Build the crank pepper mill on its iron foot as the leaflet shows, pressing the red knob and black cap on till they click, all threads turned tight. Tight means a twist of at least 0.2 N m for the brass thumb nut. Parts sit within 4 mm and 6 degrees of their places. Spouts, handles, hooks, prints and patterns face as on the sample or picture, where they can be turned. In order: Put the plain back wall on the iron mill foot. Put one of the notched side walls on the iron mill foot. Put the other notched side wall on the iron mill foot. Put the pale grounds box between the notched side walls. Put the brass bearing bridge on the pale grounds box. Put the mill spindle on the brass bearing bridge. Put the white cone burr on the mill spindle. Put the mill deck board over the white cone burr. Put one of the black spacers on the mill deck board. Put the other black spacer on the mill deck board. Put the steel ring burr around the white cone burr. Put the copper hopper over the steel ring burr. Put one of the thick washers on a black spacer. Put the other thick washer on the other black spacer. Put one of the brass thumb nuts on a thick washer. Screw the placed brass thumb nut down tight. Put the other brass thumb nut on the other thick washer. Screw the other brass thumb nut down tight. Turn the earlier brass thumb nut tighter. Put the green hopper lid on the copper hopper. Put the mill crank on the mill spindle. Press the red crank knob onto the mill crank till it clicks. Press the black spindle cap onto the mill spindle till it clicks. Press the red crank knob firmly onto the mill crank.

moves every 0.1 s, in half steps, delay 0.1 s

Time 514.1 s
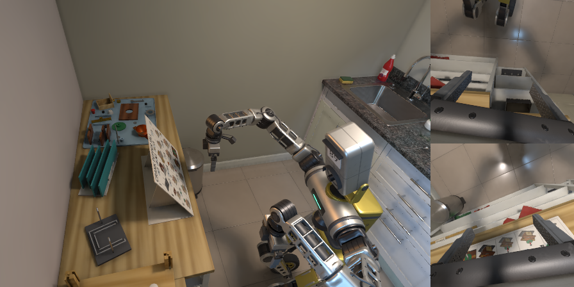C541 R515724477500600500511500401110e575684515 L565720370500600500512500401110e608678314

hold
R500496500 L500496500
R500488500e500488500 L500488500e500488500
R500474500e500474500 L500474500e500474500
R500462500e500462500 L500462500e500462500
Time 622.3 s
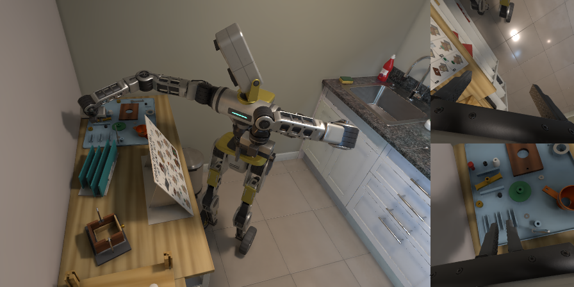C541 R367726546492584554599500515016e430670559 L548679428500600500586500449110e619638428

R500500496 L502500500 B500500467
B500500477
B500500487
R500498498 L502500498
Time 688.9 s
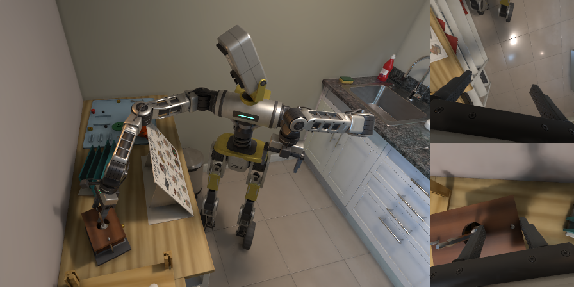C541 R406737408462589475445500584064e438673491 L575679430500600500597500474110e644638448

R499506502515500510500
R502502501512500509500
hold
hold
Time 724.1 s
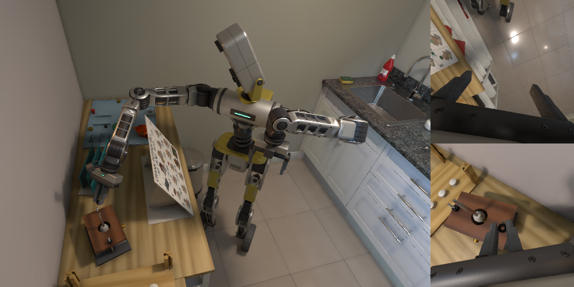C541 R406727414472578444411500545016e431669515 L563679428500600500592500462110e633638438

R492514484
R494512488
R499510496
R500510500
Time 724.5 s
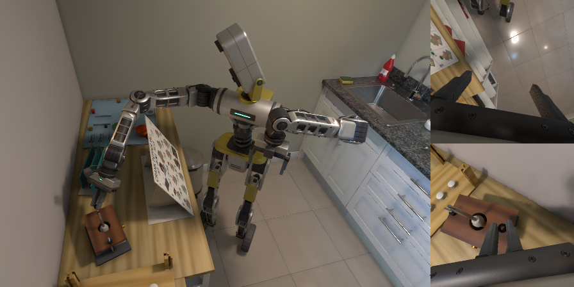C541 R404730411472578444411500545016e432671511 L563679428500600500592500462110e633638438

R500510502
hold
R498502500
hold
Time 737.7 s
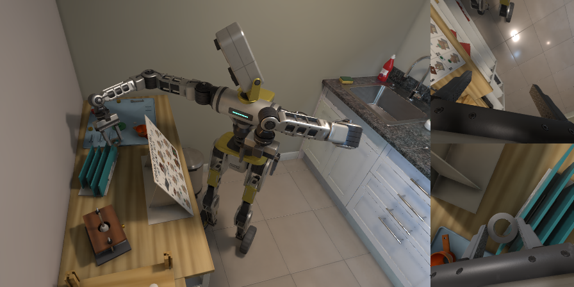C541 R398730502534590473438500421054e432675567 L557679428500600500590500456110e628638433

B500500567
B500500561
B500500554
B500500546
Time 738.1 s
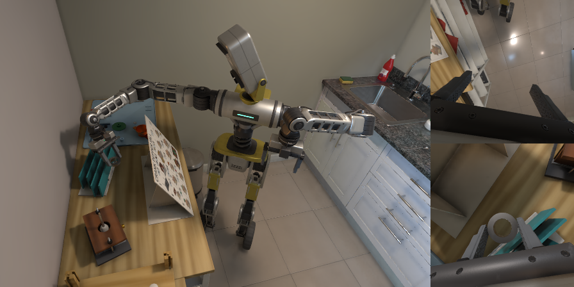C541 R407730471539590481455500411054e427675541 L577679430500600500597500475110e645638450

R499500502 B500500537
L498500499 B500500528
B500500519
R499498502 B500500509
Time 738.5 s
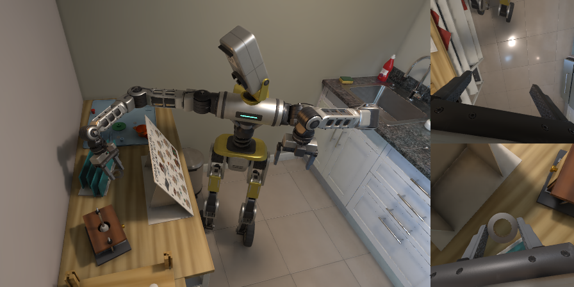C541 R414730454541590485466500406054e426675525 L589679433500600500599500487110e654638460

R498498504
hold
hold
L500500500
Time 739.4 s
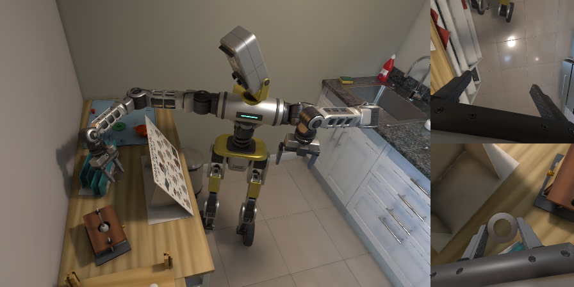C541 R414730451541590484465500406054e426675523 L590679433500600500599500488110e655638462

R448480458500532500500
R443478450500536500500
R447478448499538502500
R454478447499538502500
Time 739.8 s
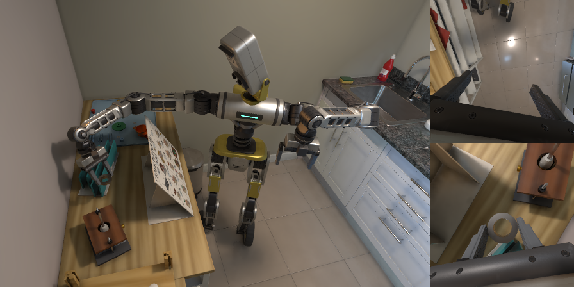C541 R403726442537590476444500417054e427675514 L590679433500600500599500488110e655638462

R460476448500540500500
R470476447500538500500
R477478446499538502500
R482478446499538502500
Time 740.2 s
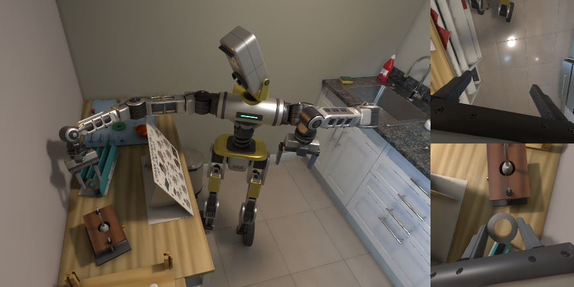C541 R396721431528590467423500436054e429675503 L590679433500600500599500488110e655638462

R483476447500538500500
R487476445500538500500
R492478445500538500500
R499478444499538502500
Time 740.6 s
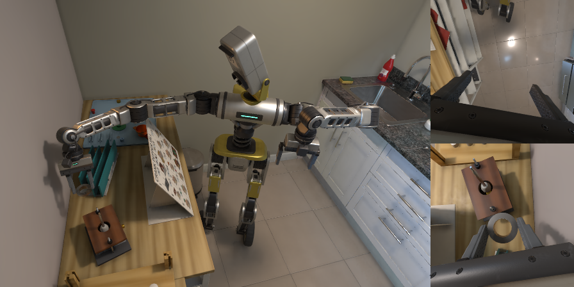C541 R393716419518590460408500460054e432673495 L590679433500600500599500488110e655638462

R508476445499538502500
R523476446500538500500
R540476449498538499500
R559478451498538499500
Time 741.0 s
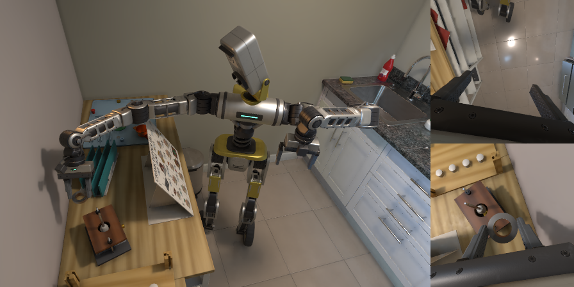C541 R396712407505590457401500488054e434671490 L590679433500600500599500488110e655638462

R573478456500538500500
R572492460500534500500e501484498
R561510468498528499500e502490497
R541544479499520497500e501510494
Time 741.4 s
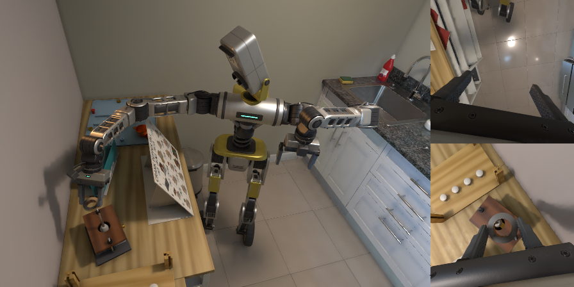C541 R410709398494590456401499513054e434668491 L590679433500600500599500488110e655638462

R522574489501512498500
R507592495
R503590499
R502564501
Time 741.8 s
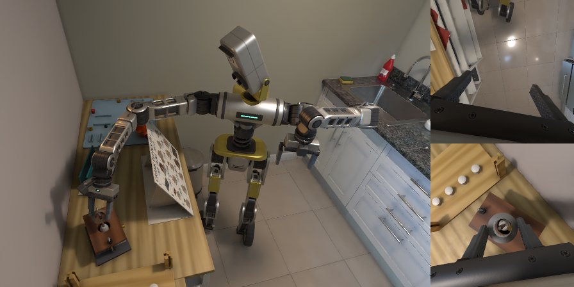C541 R414725396491590457402500521054e434672490 L590679433500600500599500488110e655638462

R501534503
R500512500
hold
R500500500
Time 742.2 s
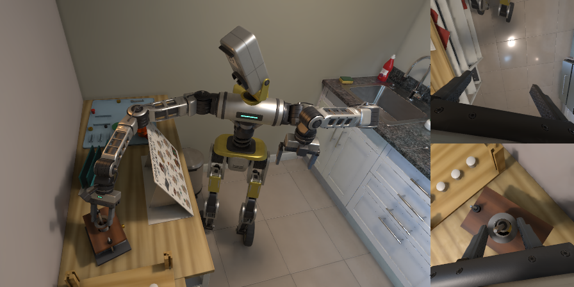C541 R414732396491590457402500521054e434676490 L590679433500600500599500488110e655638462

hold
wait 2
R500504500
R499510502
R501516503
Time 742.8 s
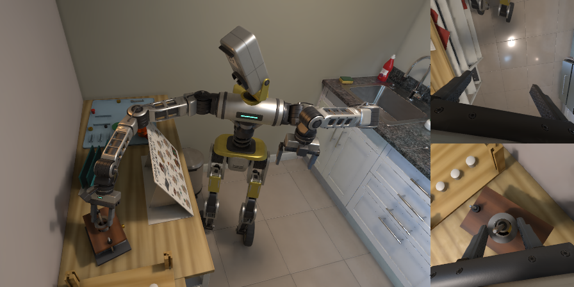C541 R414733396491590457402500521054e434676490 L590679433500600500599500488110e655638462

R501516503
R500514500
R500510500
R500508500
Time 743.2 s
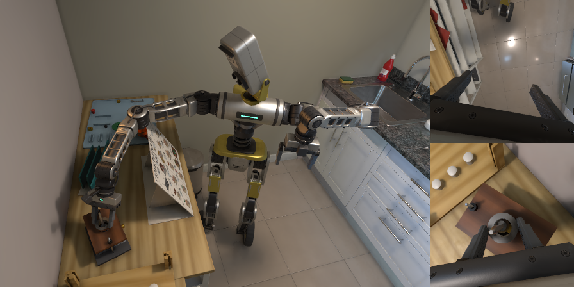C541 R414736396491590457402500521054e434677490 L590679433500600500599500488110e655638462

R500506500
hold
hold
hold
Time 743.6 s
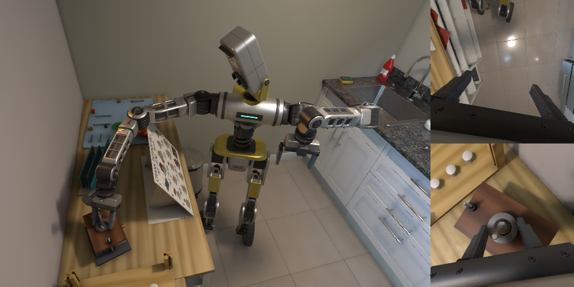C541 R414738396491590457402500521054e434678490 L590679433500600500599500488110e655638462

hold
hold
R499498502
hold
hold
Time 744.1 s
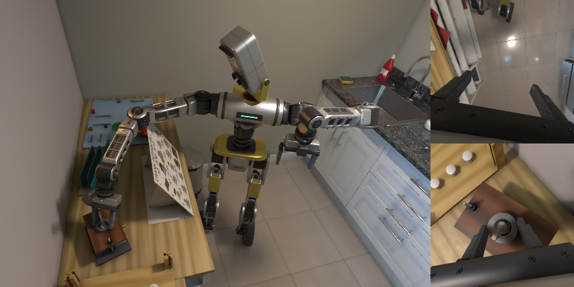C541 R414737396491590457402500521054e434678490 L590679433500600500599500488110e655638462

hold
Re500492500
Re500482500
Re499476497
Re502478497 Le498500499
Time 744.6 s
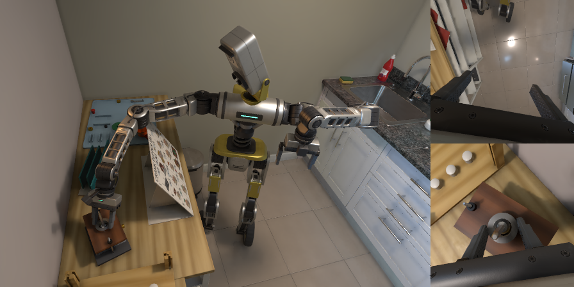C541 R414737396491590457402500521054e434676490 L590679433500600500599500488110e655638462

Re505478496
Re505476496
Re505476491
hold
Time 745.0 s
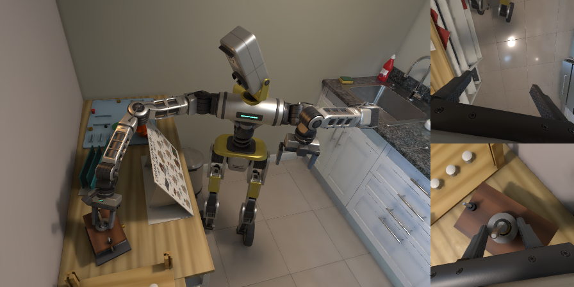C541 R414737396491590457402500521054e435671488 L590679433500600500599500488110e655638462

R500498500e504486497
hold
hold
hold
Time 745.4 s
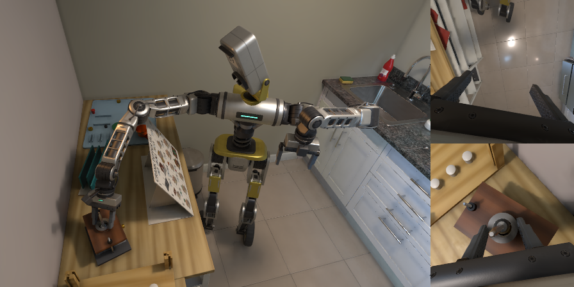C541 R414737396491590457402500521054e435668487 L590679433500600500599500488110e655638462

R500502500
R500504500
R500504500
R500504500
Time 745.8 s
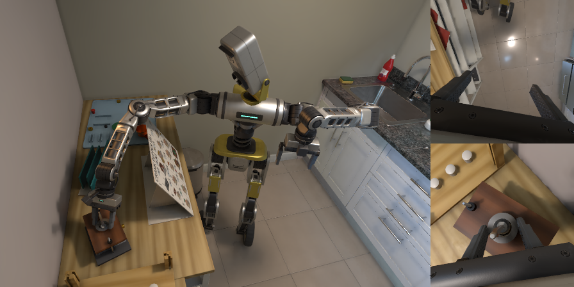C541 R414738396491590457402500521054e435668487 L590679433500600500599500488110e655638462

hold
hold
hold
R502500501500500500511
hold
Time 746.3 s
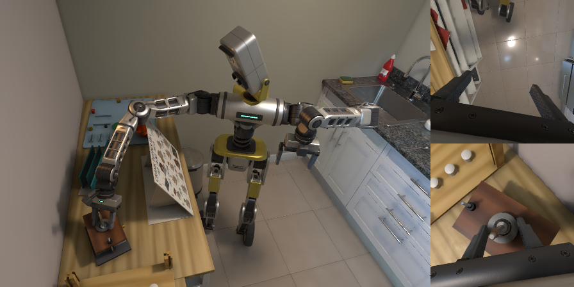C541 R414739396491590457402500521054e436669487 L590679433500600500599500488110e655638462

R500500500
hold
R500488500
R500466500
R500438500
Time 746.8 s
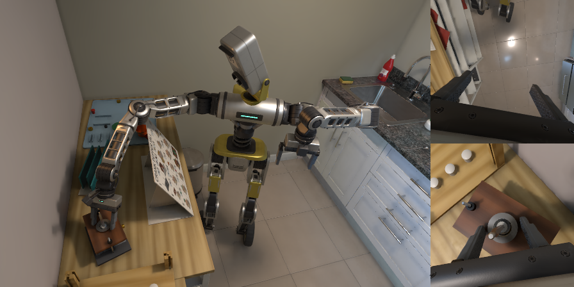C541 R414738396491590457402500521065e435668487 L590679433500600500599500488110e655638462

R500414500
R499406502
R499412502
R500430500
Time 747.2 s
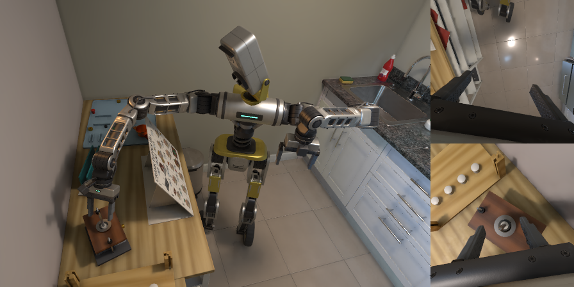C541 R414721396491590457402500521065e435663490 L590679433500600500599500488110e655638462

R501452498
R500474500
hold
hold
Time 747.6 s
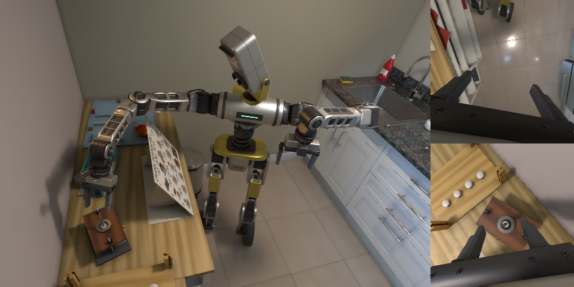C541 R414710396491590457402500521065e435659490 L590679433500600500599500488110e655638462

hold
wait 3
R501502498
hold
hold
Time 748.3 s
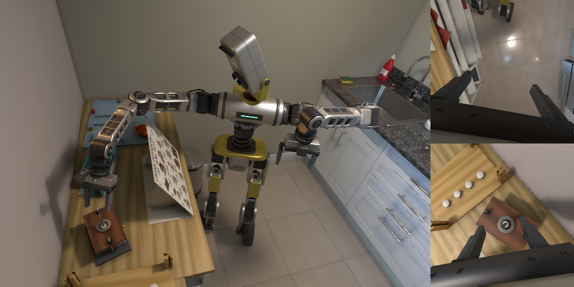C541 R414710396491590457402500521065e435659490 L590679433500600500599500488110e655638462

hold
B500500498
B500500492
B500500484
B500500475
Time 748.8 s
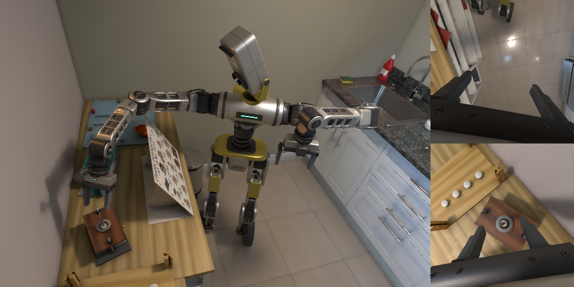C541 R413710398490590457402500522065e435659491 L588679433500600500599500487110e654638461

R496500503 B500500467
L498500499 B500500459
B500500451
R499500502 B500500444
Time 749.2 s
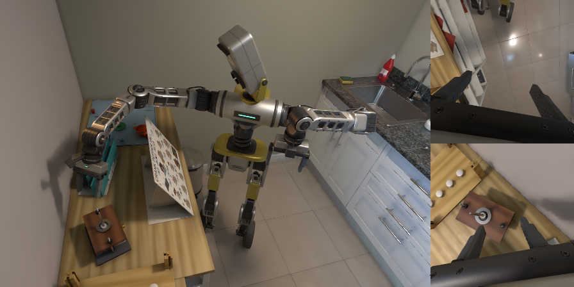C541 R399710415486590459405500532065e432659503 L578679430500600500597500477110e647638452

B500500438
R499500502 B500500433
B500500428
B500500424
